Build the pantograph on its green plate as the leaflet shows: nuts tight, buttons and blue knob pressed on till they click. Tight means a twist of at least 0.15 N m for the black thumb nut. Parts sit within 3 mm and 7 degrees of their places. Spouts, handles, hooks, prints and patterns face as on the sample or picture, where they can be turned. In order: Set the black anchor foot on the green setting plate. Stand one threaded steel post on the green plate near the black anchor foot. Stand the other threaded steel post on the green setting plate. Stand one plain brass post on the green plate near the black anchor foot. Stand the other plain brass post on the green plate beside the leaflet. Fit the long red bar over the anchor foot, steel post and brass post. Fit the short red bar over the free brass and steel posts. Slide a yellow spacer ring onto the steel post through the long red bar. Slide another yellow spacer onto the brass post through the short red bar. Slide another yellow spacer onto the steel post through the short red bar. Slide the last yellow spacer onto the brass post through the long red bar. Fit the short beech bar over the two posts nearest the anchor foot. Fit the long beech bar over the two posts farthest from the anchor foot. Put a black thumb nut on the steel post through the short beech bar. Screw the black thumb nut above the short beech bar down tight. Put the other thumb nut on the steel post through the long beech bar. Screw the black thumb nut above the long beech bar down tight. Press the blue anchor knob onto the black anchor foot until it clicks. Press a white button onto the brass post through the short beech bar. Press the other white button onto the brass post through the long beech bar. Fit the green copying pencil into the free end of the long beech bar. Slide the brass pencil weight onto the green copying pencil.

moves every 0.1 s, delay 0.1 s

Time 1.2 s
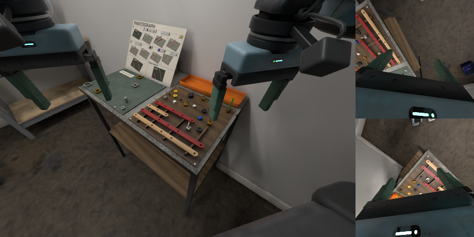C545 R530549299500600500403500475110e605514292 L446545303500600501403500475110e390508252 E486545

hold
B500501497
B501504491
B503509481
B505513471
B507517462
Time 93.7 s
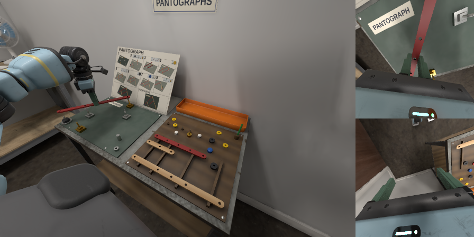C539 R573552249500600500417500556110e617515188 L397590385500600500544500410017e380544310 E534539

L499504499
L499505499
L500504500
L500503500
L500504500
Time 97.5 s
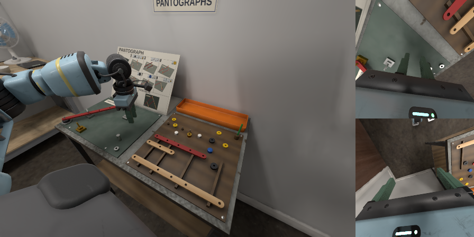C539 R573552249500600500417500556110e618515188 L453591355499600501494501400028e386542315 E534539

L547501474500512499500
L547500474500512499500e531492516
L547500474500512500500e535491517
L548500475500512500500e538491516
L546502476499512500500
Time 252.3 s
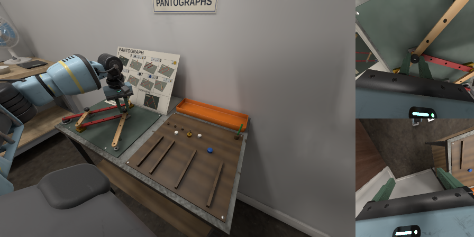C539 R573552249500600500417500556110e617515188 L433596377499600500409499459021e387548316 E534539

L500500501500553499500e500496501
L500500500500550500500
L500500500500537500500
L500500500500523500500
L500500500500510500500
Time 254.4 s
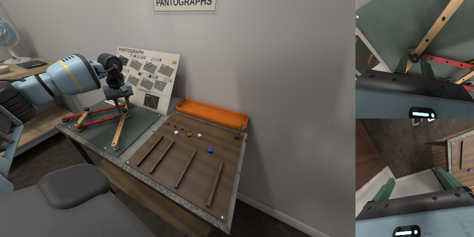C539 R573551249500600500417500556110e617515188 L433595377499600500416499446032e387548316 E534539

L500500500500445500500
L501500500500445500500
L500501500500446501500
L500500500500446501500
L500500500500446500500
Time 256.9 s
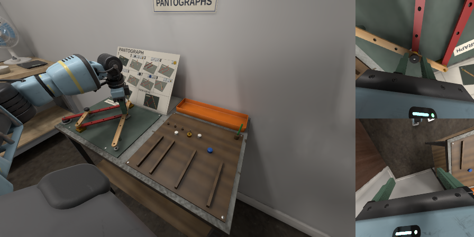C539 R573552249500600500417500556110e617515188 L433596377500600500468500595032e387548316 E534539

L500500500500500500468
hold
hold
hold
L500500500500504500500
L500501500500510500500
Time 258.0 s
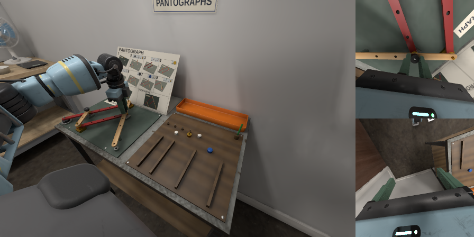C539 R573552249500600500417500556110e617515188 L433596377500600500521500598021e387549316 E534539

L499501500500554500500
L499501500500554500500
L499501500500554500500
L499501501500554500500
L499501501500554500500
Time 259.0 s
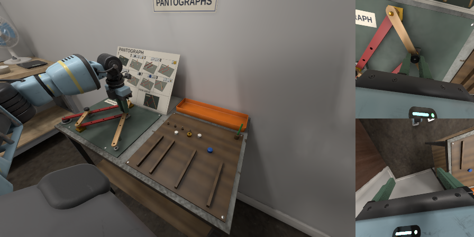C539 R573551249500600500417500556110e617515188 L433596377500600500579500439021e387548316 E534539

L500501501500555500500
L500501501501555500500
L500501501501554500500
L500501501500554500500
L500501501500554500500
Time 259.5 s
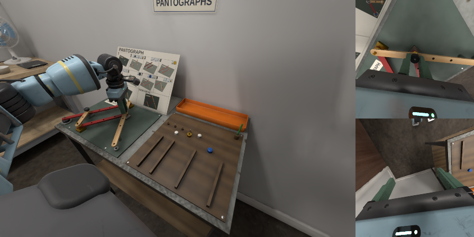C539 R573552249500600500417500556110e617515188 L433596377500600500490500401021e387548316 E534539

L500501501500554500500e500498500
L500501500500555500500
L500501500500554499500
L500501500499553500500
L500500500500545500500
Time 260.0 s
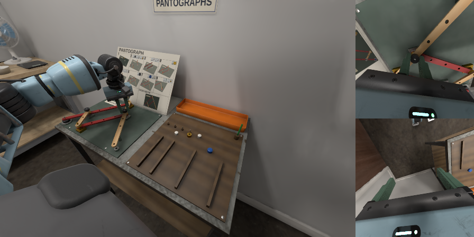C539 R573552249500600500417500556110e617515188 L433596377500600500411500455021e387548316 E534539

L500500500500532500500
L500500500500518500500
L500500500500508500500
hold
L500500500500502500500
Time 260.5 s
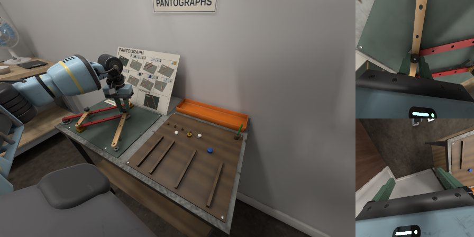C539 R573552249500600500417500556110e618515188 L433596377500600500400500502022e387549316 E534539

hold
hold
L500500500500501500512
hold
hold
hold
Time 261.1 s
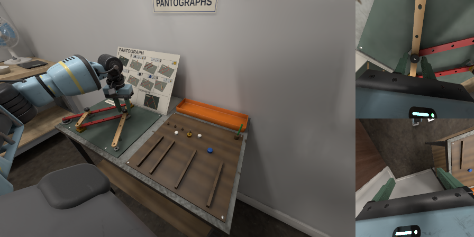C539 R573552249500600500417500556110e618515188 L433596377500600500400500503034e387549316 E534539

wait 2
L500496500
L500491499
L505489497
L511490494500499500500e503495503
L524494488500498500500e505495504
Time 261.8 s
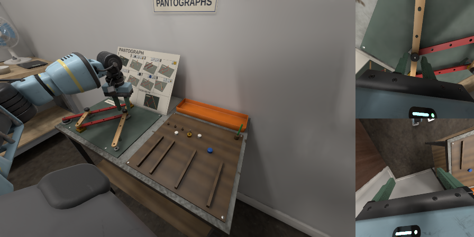C539 R573552249500600500417500556110e618515188 L434593377500600500400500503034e387548316 E534539

L535498481500497500500
L543500476500496500500
L546500475499496500500
L548500474499497500500
L548500474500497500500
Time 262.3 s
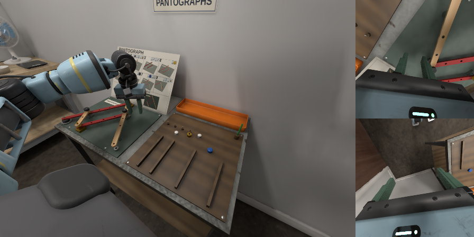C539 R573552249500600500417500556110e617515188 L453591367500600500400500498034e393547320 E534539

L548500474500496500500
L548500474500496500500e527498513
L548500475500497500500
L547500475500497500500
L547501474499496500500
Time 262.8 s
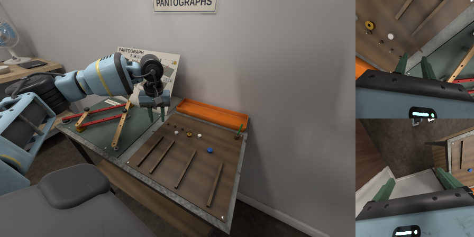C539 R573552249500600500417500556110e617515188 L479591353499600501400499491034e407547327 E534539

L548500474500496499500
L548500475500497499500
L548500475500497500500e542497506
L548500474500497500500
L547502474500497500500
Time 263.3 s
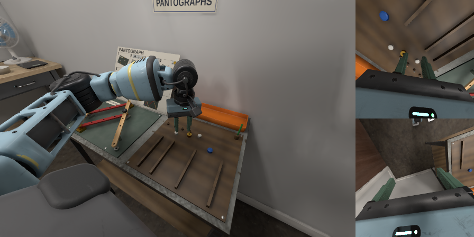C539 R573552249500600500417500556110e618515188 L506592338500600500401500485034e429547332 E534539

L544509476500496500500
L540514479500496499500
L528515485
L516512492500499500500
L506507497500499500500
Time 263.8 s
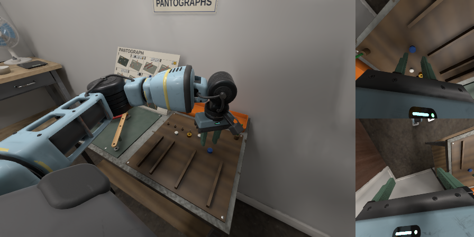C539 R573552249500600500417500556110e617515188 L527597326500600500402500479034e451550331 E534539

hold
hold
L500500500
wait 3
L500502500
L500505500
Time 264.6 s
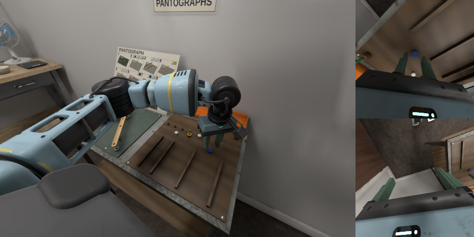C539 R573552249500600500417500556110e618515188 L529599326500600500402500478034e452551331 E534539

L500511499
L500515500
L500514500
L500510500
L500505500
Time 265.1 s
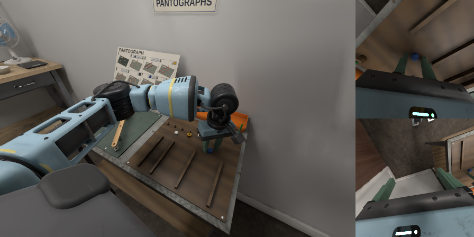C539 R573552249500600500417500556110e618515188 L529604325500600500402500478034e452554331 E534539

hold
hold
L500500500500500500466
hold
hold
hold
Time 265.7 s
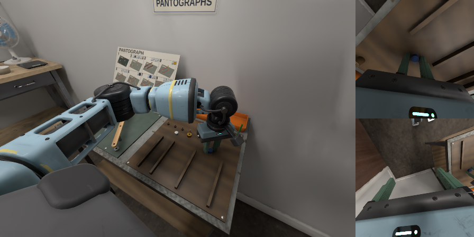C539 R573552249500600500417500556110e618515188 L529606325500600500402500478019e452554331 E534539

hold
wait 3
L500496500
L499491500
L496480501500499500500
L490471503500497500500
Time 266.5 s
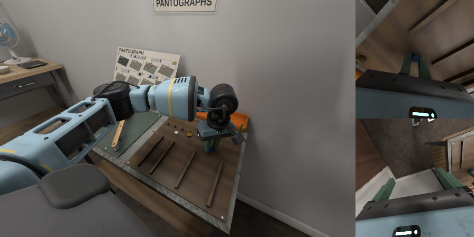C539 R573552249500600500417500556110e618515188 L529603325500600500402500478019e452553331 E534539

L477471506500495500500e477483504
L464477509500494500500
L454486512500493500500
L449494514499493500500
L447499514499492500500
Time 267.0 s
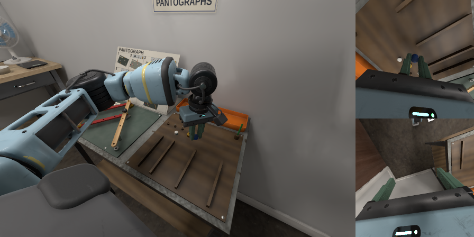C539 R573552249500600500417500556110e617515188 L512590330500600500405501468019e438547333 E534539

L448501513500492501500
L448501513500493501500
L448500514500493500500
L447500514500493500500e450496482
L447500514500493501500
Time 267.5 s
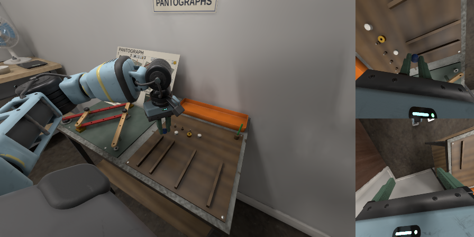C539 R573552249500600500417500556110e617515188 L483591338501600500411501455019e409548328 E534539

L449500514500493501500
L448500514500492500500
L448500514500492500500
L447500513500493500500
L448500513500493500500
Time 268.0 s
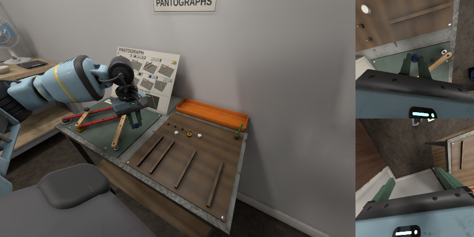C539 R573552249500600500417500556110e618515188 L454591345500600500418500443019e386547315 E534539

L448500514500492500500
L448500515500492501500
L448500514500493501500
L448500514500493500500
L447500514500493500500
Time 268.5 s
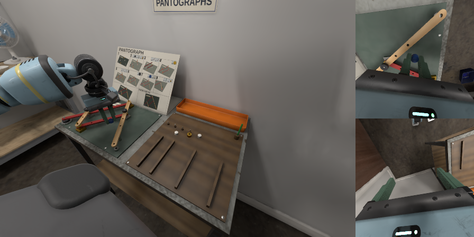C539 R573552249500600500417500556110e617515188 L425591353500600500427500432019e371546301 E534539

L447500514500492500500
L448500514500492501500e490501485
L448500514500493501500e492503488
L448500514500493500500
L448500514501493500500
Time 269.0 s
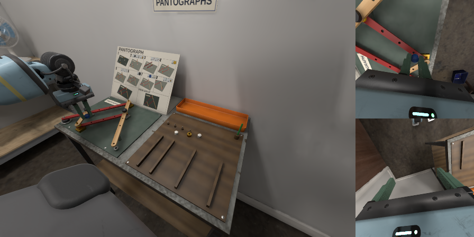C539 R573551249500600500417500556110e617515188 L396590360500600499437500422019e365546291 E534539

L448500514501493501500
L448499514500492501500
L451500514500492500500
L460501512500493500500
L469501509501495501500
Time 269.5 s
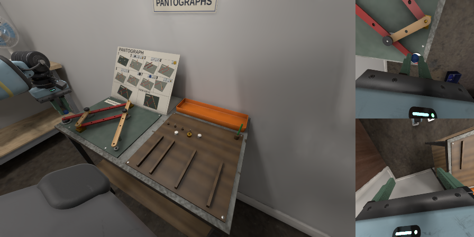C539 R573552249500600500417500556110e617515188 L369591368501600500449500414019e365545291 E534539

L480503506501497501500
L488505504
L494505502
L496503501
L498501501
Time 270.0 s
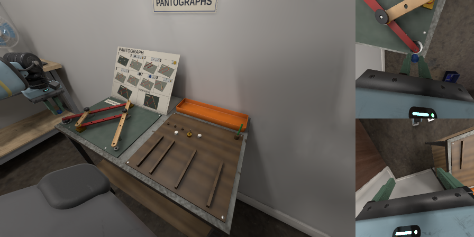C539 R573552249500600500417500556110e617515188 L360593370500600500452500412019e366545293 E534539

hold
hold
hold
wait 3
L502502499
L504503498
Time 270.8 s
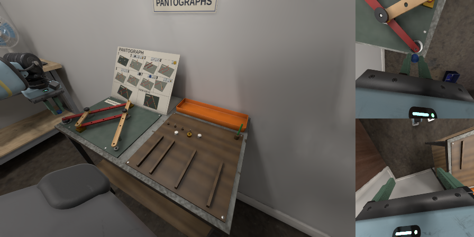C539 R573552249500600500417500556110e617515188 L360593370500600500452500412019e366545293 E534539

L506505496
L508507495
L506507497
L502506499
L500504500
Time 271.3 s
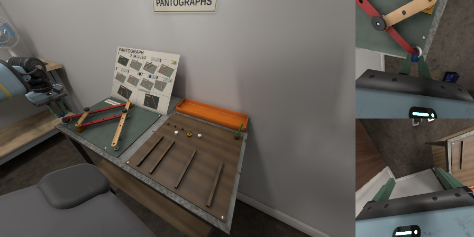C539 R573552249500600500417500556110e617515188 L363596369500600500452500412019e365545291 E534539

L500504500
Re500500500 L500505500e500504500
L500506500
L500504500
L500503500
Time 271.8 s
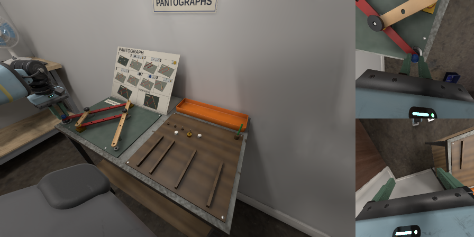C539 R573552249500600500417500556110e617515188 L363598369500600500452500412019e365546291 E534539

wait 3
L500503500
L500504500
L500506500
L500509500
L500511500
L500511500
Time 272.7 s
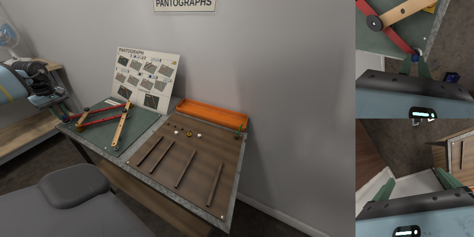C539 R573552249500600500417500556110e617515189 L363599369500600501452501412019e365546291 E534539

L500512500
hold
L500511500
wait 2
L500509500
L500507500
L500503500
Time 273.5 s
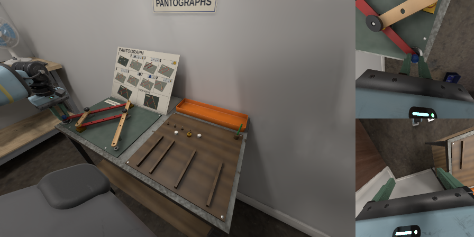C539 R573552249500600500417500556110e617515189 L363599369500600501452501412019e365546291 E534539

L500500500
L500498500
hold
hold
hold
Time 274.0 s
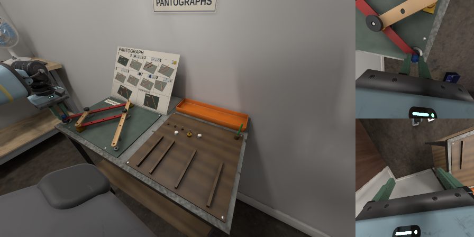C539 R573552249500600500417500556110e617515188 L363599369500600500452500412019e365546291 E534539

L500499500
hold
hold
L500500500
L500501500
hold
L500501500500500500511
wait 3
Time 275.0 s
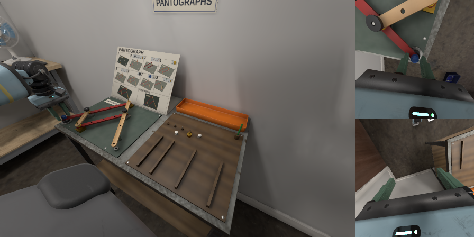C539 R573552249500600500417500556110e617515188 L363599369500600500452500412030e365546291 E534539

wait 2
L500496500
L501491500
L505484499500499500500
L512480498
L525485496500498500500
L539494494499497500500
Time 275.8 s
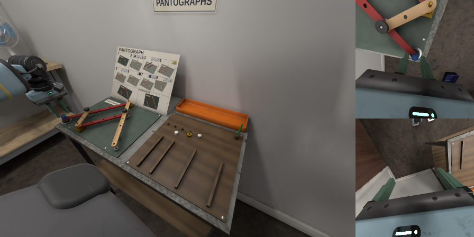C539 R573552249500600500417500556110e617515188 L366593368500600500453501412030e365545291 E534539

L547499493499497500500
L552500492500497500500
L554500491500497500500
L554500492500497500500
L554500492
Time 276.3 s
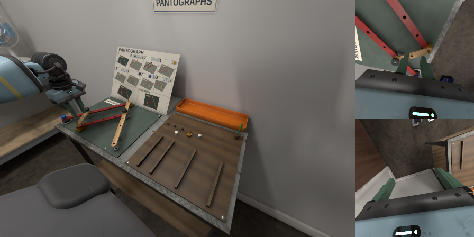C539 R573552249500600500417500556110e617515188 L391591364500600500458500409030e365545292 E534539

L554500492499498499500
L554500492499497499500
L553500492500497500500
L553500492500497500500
L553501492500497500500
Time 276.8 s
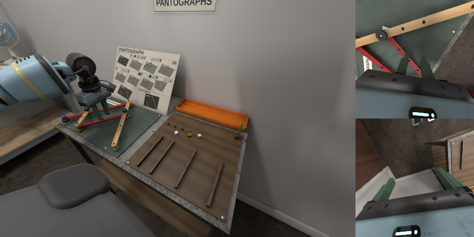C539 R573552249500600500417500556110e617515188 L420591360500600500462500407030e372546301 E534539

Re500500500 L553501492500497500500e523500525
L554500492500497499500
L553498493500497499500
L554501492499497500500
L554500492500497500500
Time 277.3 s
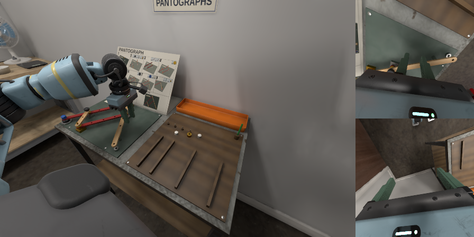C539 R573552249500600500417500556110e617515188 L450591356500600500468500405030e385547314 E534539

L554500492500497500500
L553500492500498500500
L552501492500498500500e542498519
L552506493500497500500
L548511494500497499500
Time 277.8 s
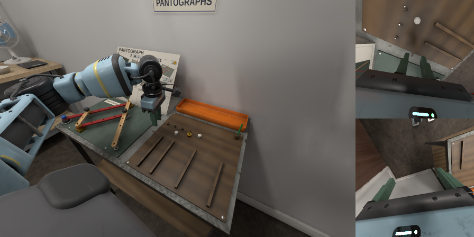C539 R573552249500600500417500556110e617515188 L479592351500600500472500404030e407548327 E534539

L537516494500498499500
L524515496500498500500
L512510498
hold
hold
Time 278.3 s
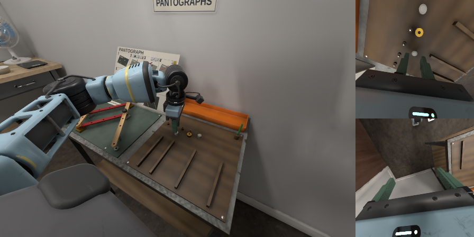C539 R573552249500600500417500556110e617515188 L497598349499600500477499403030e422550331 E534539

hold
L500500500
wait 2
L500502500
L500505500
L500511501
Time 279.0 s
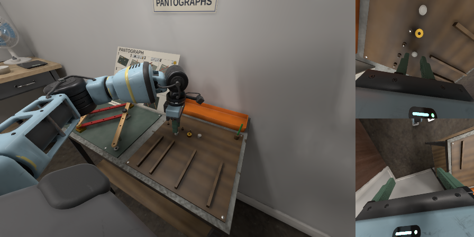C539 R573552249500600500417500556110e617515188 L497599349500600500477500403030e422551331 E534539

L500515501
L500514500
L500510500
L500505500
hold
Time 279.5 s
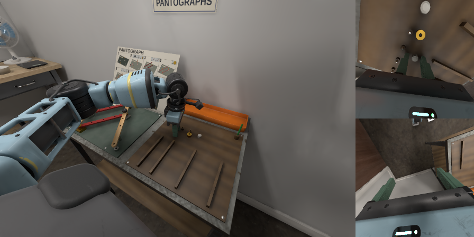C539 R573552249500600500417500556110e617515188 L497605349500600500477500403030e422553331 E534539

hold
L500500499500500500470
hold
L500500500
hold
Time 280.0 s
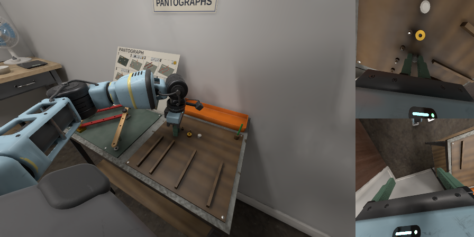C539 R573552249500600500417500556110e617515188 L497605349500600500477500403015e422553331 E534539

hold
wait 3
L500496500
L499491500
L496480500
L490471501
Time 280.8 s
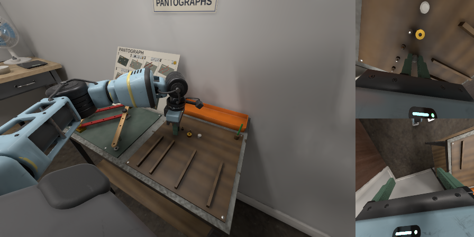C539 R573552249500600500417500556110e617515188 L496602349500600500477500403015e422553331 E534539

L476470502
L463476502500499500500
L453485503e459491487
L448495503
L445499503500499500500
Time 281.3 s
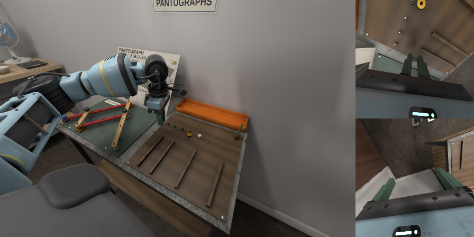C539 R573552249500600500417500556110e618516188 L479590350500600500477500403015e408548327 E534539

L446501502
L446500503
L447500503
L446500503
L447500503500499500500
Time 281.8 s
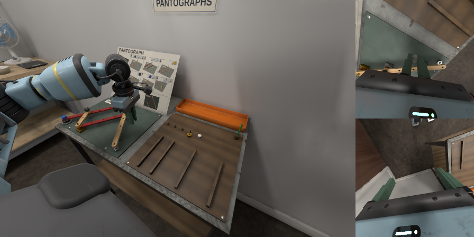C539 R573552249500600500417500556110e618515188 L449591352500600500478500402015e385547314 E534539

L446500504
L447500504
L447500503500499501500
L446500503e479499472
L445500503e483501474
